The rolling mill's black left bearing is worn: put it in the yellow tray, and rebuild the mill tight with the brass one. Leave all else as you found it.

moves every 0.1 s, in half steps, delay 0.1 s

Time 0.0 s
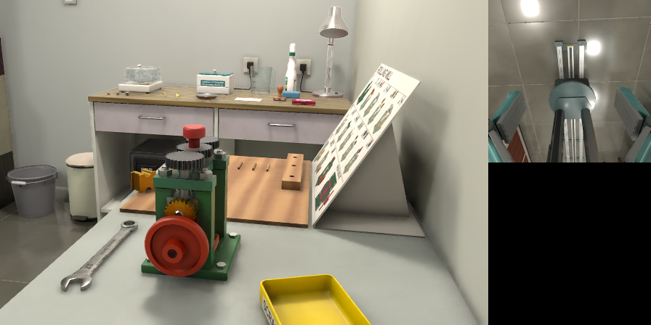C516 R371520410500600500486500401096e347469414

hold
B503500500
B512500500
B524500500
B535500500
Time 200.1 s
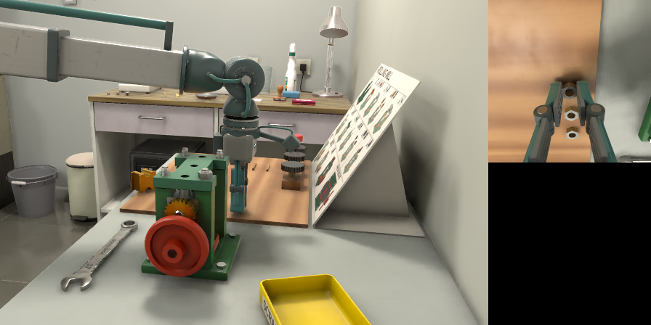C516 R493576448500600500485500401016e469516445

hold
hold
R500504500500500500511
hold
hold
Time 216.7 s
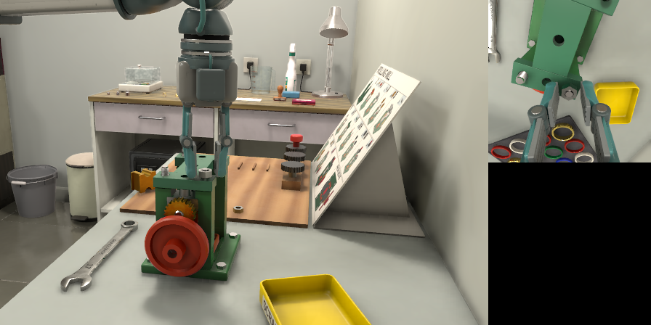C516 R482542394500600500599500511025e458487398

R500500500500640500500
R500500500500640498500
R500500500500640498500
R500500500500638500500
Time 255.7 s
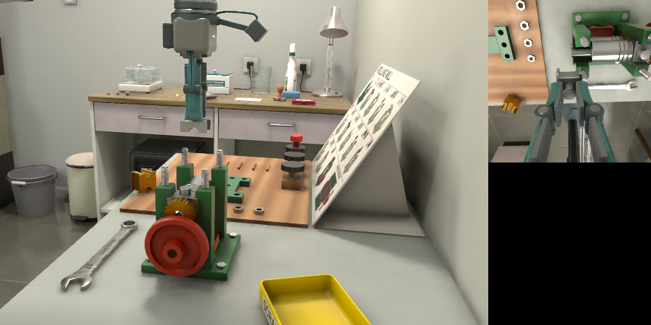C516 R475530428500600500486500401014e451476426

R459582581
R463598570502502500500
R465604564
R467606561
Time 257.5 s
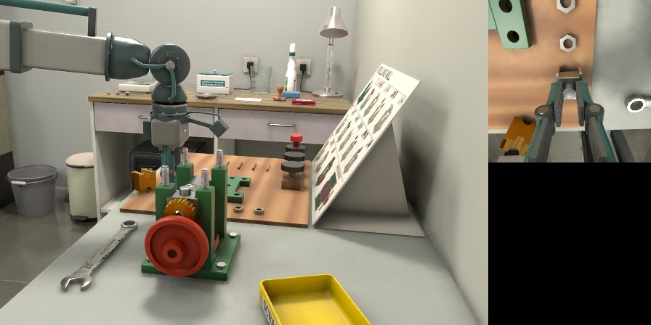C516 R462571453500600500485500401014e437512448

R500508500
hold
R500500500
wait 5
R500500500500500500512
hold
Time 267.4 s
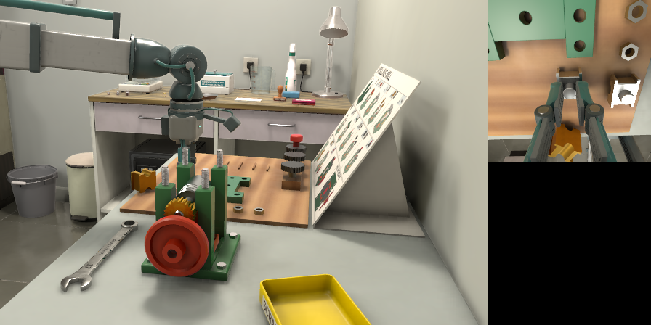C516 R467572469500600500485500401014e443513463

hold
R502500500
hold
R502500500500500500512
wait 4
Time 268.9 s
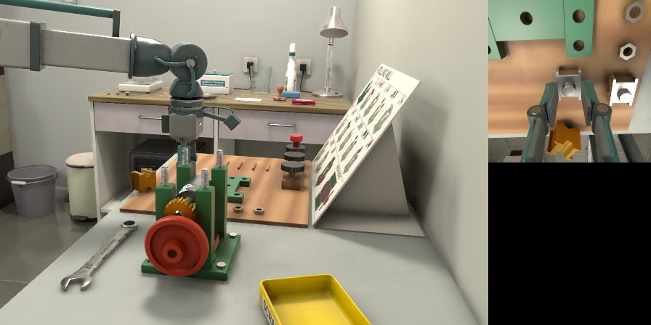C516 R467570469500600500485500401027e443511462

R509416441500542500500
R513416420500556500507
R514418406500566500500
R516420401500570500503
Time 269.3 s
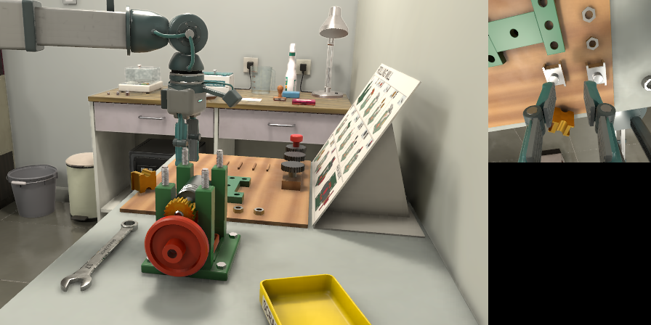C516 R468557460500600500464500407034e444499455

R515422399500570500500
R517424397500572500503
R518434393498576500500
R519446386498580500504
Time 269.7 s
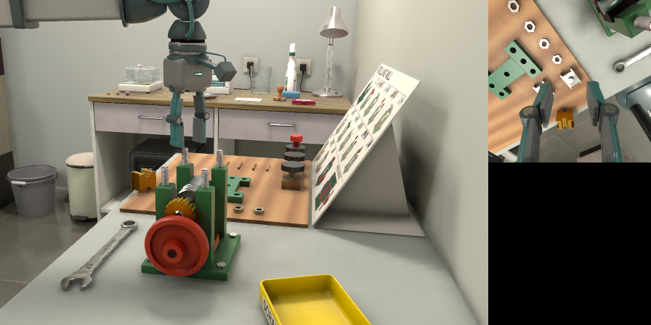C516 R471543443500600500429500429040e446487440

R520466380498584500500
R519482376500586500503
R518494382500582500500
R516500395500576500500
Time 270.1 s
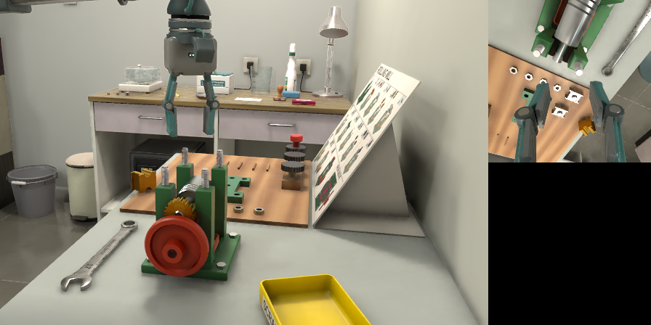C516 R474536423500600500404500472047e449481422

R513500418498558500500
R509502443498540500500
R504500469498522498500
hold
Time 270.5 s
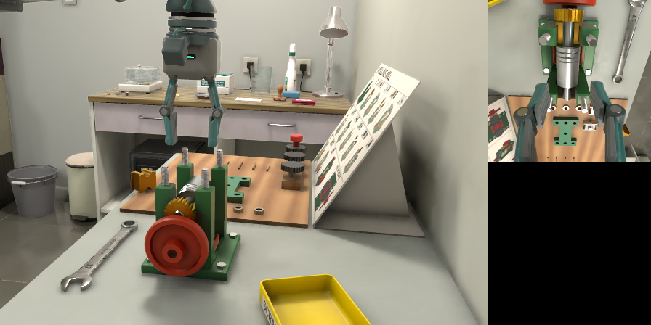C516 R477535407500600500400500510047e452481409

hold
R500500500500500500500
hold
R502502500
R500512500
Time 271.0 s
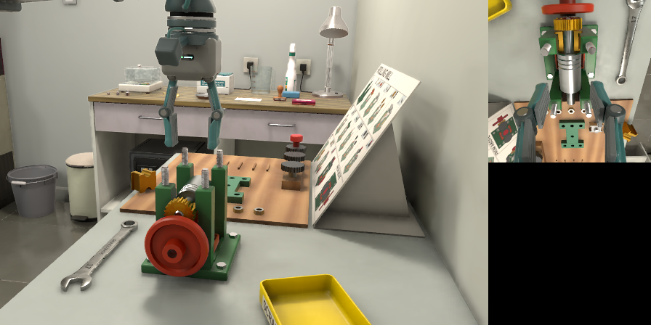C516 R477535405500600500401500514047e452481408

R500524500
R500536500
R500542500
R500544500
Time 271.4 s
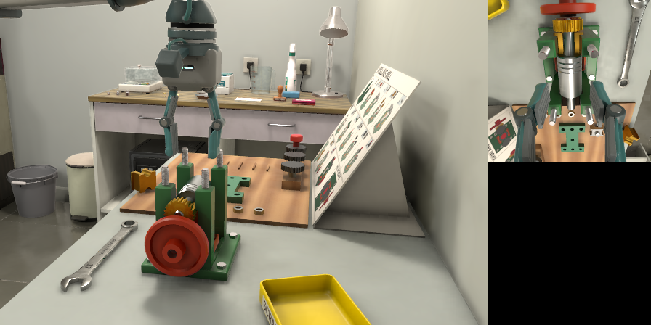C516 R477540405500600500401500514047e452484407

R500544500
R500544500
R500544500
R500544500
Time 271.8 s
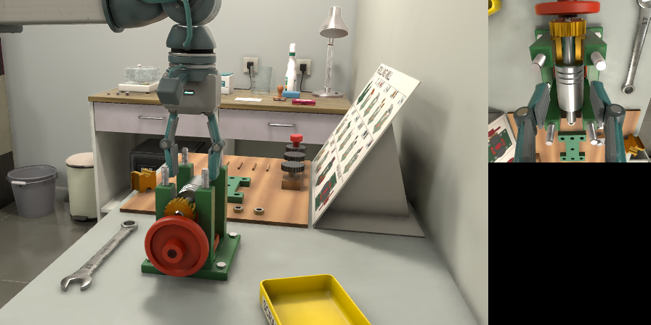C516 R477547405500600500401500514047e452491407

R500544500
R500540500
R500534500
R500522500
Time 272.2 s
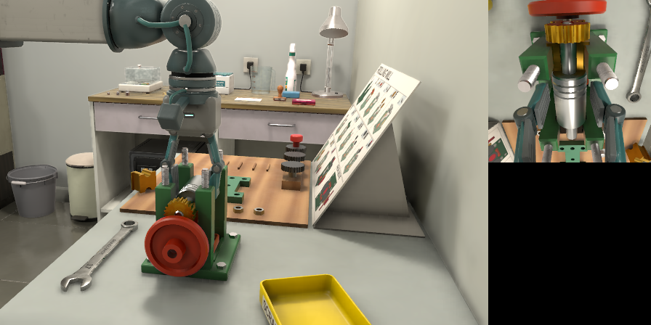C516 R477555405500600500401500514047e452497407

hold
R500502500
R500500500500500500460
R500500500500500500460
R500500500500500500460
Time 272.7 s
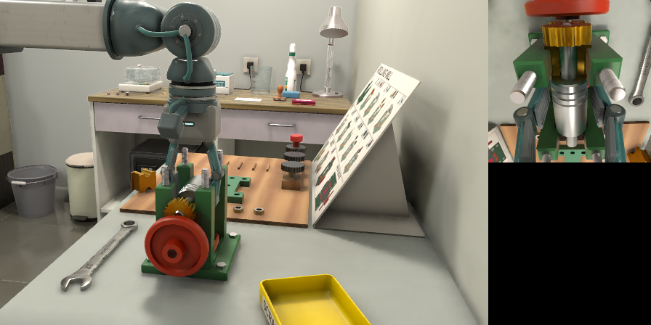C516 R477557405500600500401500514047e452500407

hold
R500500500500500500461
hold
hold
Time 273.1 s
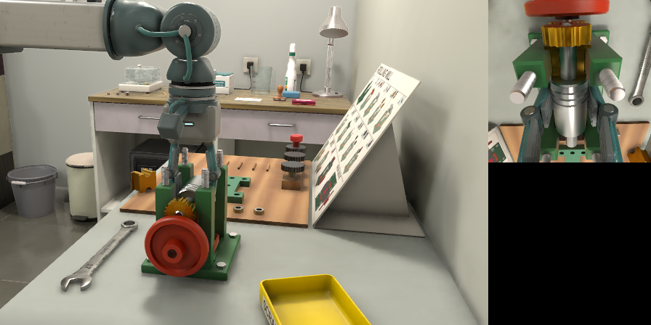C516 R477557405500600500401500514036e452500408

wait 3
R500484500
R500466500
R500442500
R498424500
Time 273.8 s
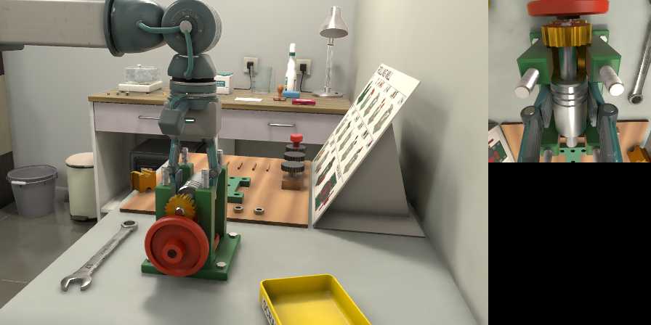C516 R477555405500600500401500514036e452498408

R498414500
R500412502
R501412504
R500418512
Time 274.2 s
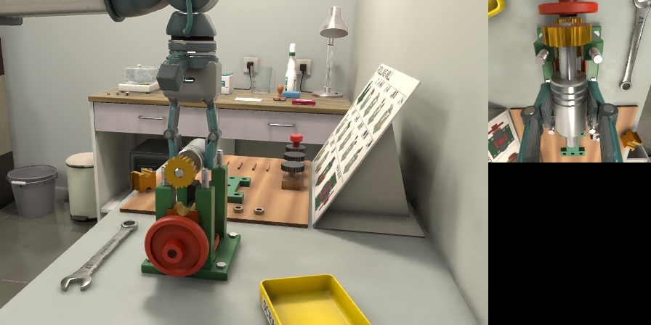C516 R477541405500600500401500514036e452487408

R502436544
R506458582
R510480614
R513496628
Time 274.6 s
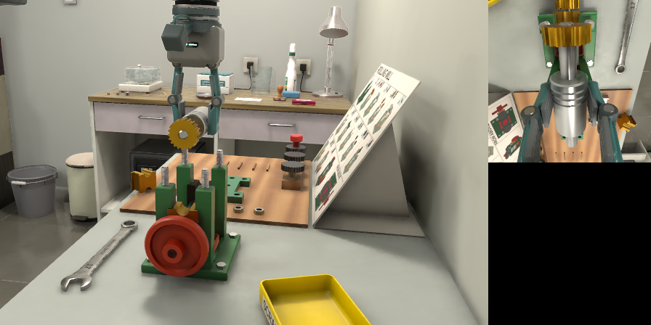C516 R478531414500600500401500514036e452478413

R513504630
R511508632
R511514632
R511520630
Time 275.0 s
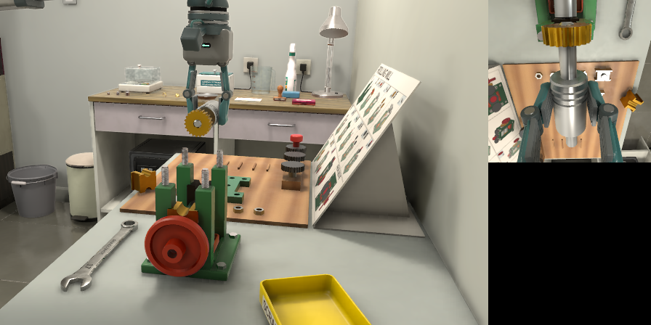C516 R480533437500600499401500514036e455478433

R511530628
R510538624
R510544624
R511546622
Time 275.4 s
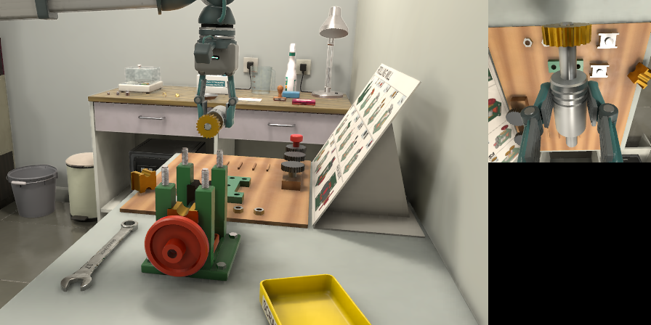C516 R482540459500600499401500514036e457483452

R511546622
R511548622
R509548622
R509546622500502500500
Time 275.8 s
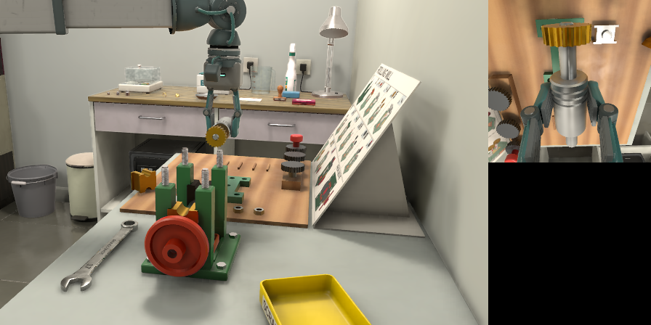C516 R484549481500600499401500514036e460491471

R509546622
R511546622
R511548622
R511548618
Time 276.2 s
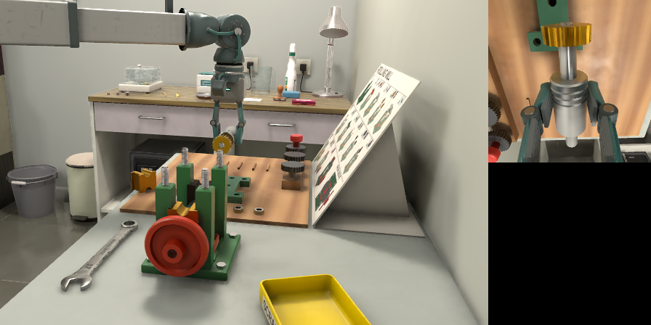C516 R487558502500600499401500515036e463500490

R507554598
R504560575
R502554542
R501542518
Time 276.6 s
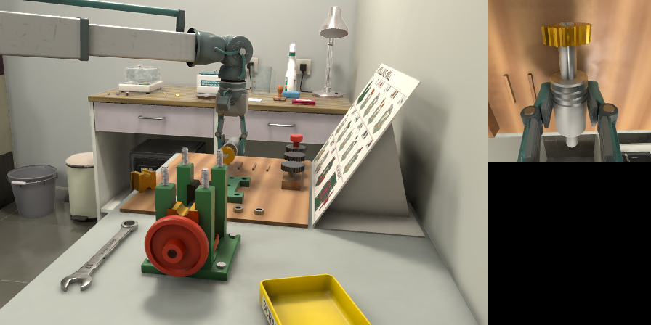C516 R488569519500600499401500515036e466509507

R501522504
hold
hold
R498494498
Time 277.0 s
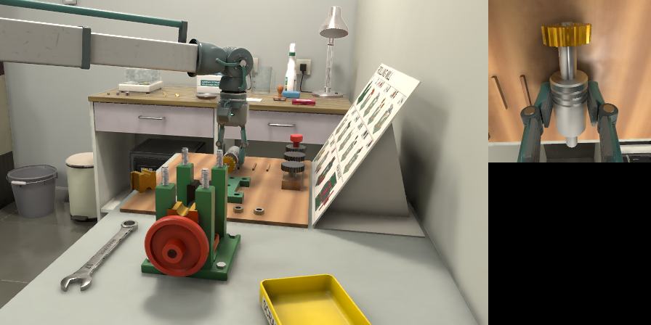C516 R488574520500600499401500515036e466515509

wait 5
R498492498
hold
hold
R500494500
R500496500
R500500500
R500502500
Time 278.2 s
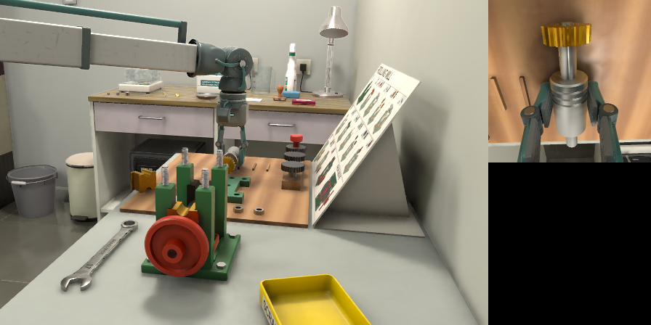C516 R488575520500600499401500515036e466515509

R500502500
R498500500
R498500498
hold
hold
R500494500
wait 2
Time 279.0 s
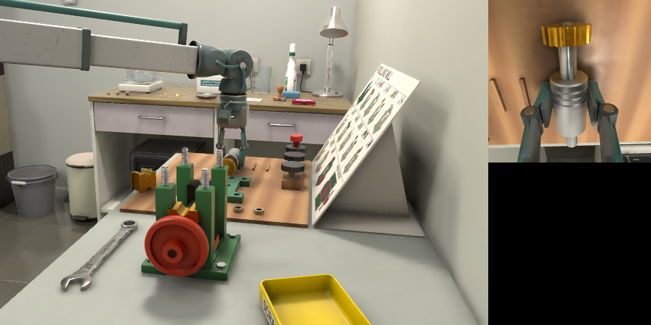C516 R488575520500600500401500515036e466516509

hold
R498498498500500500512
hold
hold
R500500500
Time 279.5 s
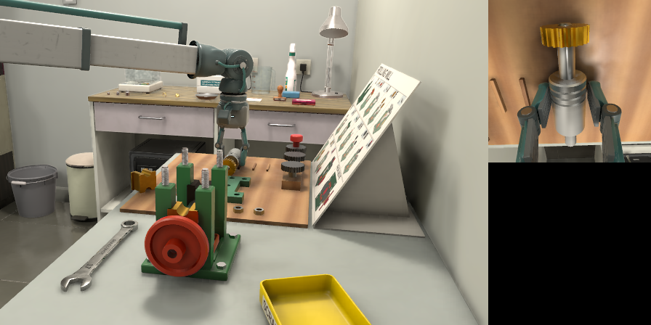C516 R488575520500600500401500515046e466516509

hold
hold
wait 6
R500488500
R498474500
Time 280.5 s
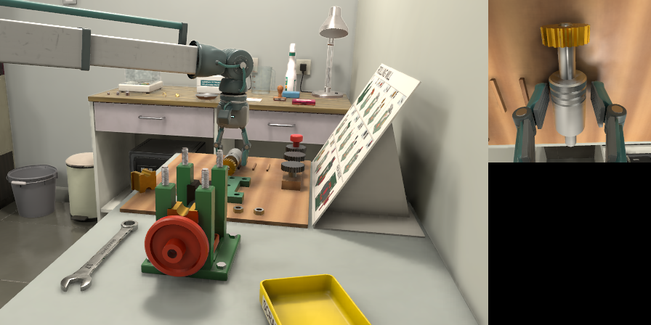C516 R488575520500600500401500515048e466516509

R497444496500498500500
R497424486500494500500
R495420454500480500500
R493432420500464500497
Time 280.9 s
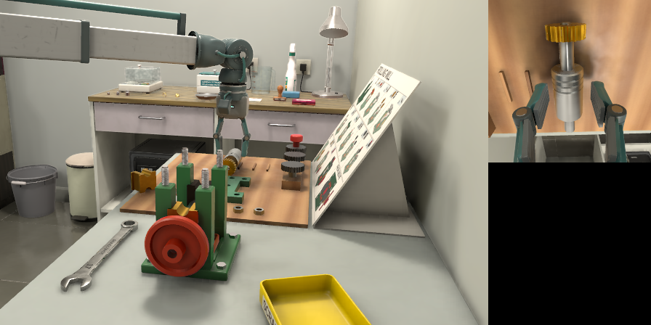C516 R488568519500600500401500514048e466509508

R490448394500452500500
R489458382500446500500
R488462376500444500500
R490462376500442500500
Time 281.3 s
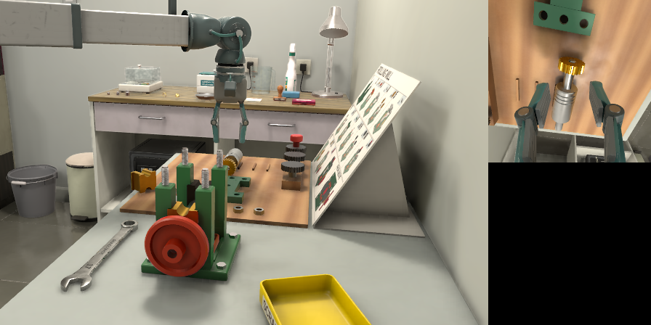C516 R487557503500600500401500489045e464500493

R488464376500442500500
R488466376500442500500
R490466374500444500500
R490464374498444500497
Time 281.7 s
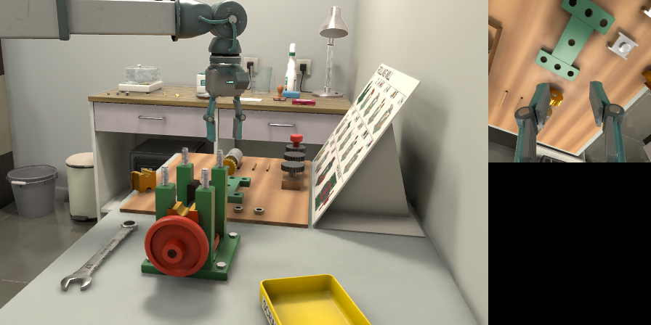C516 R485551482500600500410500456045e461494474

R488464376498444500500
R488464376498442500500
R488464376500442500500
R490464374500442500500
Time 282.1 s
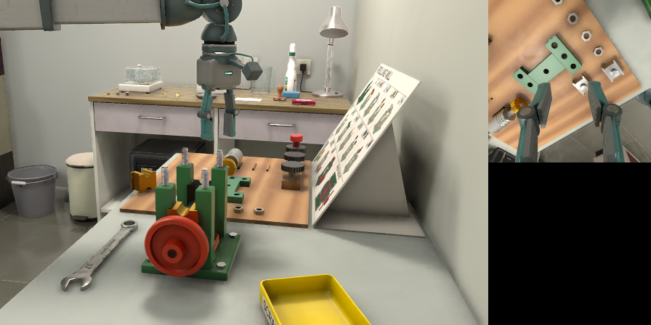C516 R483545460500600500430500428042e458489455

R488466376498442500500
R490468376498444500500
R489474382498446500500
R491480390500450500500
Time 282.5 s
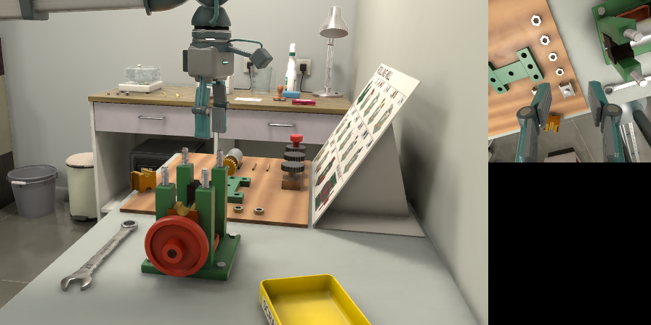C516 R481538438500600500459500409042e456484436

R492490414500460500500
R494496440500472500500
R498498468498484500500
hold
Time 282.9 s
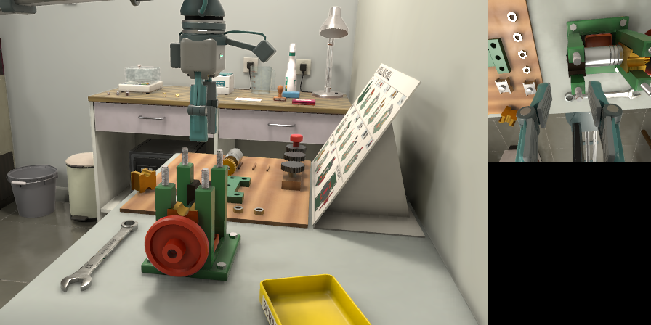C516 R479536422500600501483501401042e454481421

hold
R500500500
hold
R500502500
R500512500
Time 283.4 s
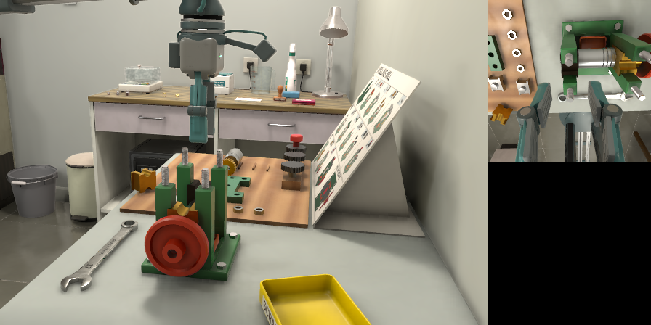C516 R479536420500600500486500401042e454481420

R500526500
R500538500
R500544500
R500544500
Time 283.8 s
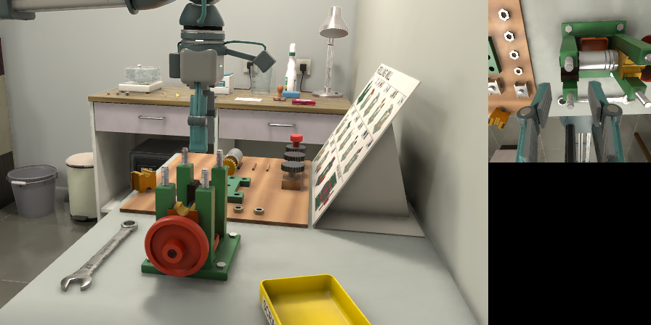C516 R479540420500600500486500401042e454484420

R500544500
R500546500
R500546500
R500546500
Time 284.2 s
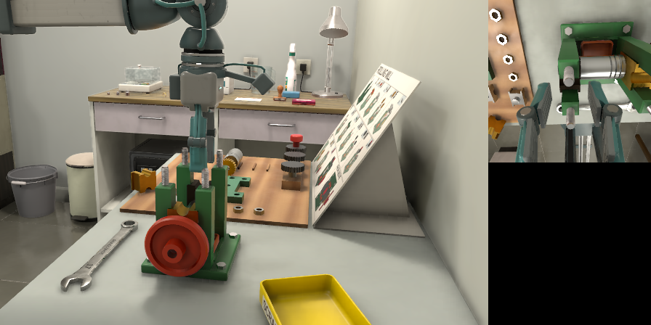C516 R479548420500600500486500401042e454491420

R500546500
R500540500
R500534500
R498522500
